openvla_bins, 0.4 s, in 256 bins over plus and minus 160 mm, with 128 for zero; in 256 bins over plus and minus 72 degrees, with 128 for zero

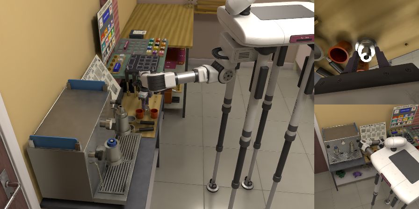R -76 6 2006, 0 82 57, 36 -53 77, 43. Base. Camera 1211, 0 -82 -57

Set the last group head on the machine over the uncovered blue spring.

128 128 128 128 128 128 0 128 128 128
